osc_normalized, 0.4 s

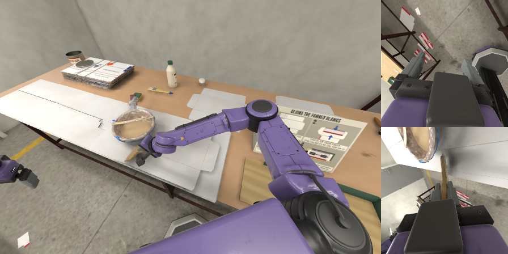R 485 105 1011, 44 57 -70, -43 -55 -72, 17. L 406 496 1109, 2 34 -94, -5 -94 -34, 94. Base. Head -17 50. Camera 124 -22 1544, 62 -19 -77, -29 -96 0

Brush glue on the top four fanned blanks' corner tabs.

[0.000, 0.000, 0.000, 0.000, 0.000, 0.000, 1.00, 0.000, 0.000, 0.000, 0.000, 0.000, 0.000, -1.00, 0.000, 0.000, 0.000, 0.000, 0.000]
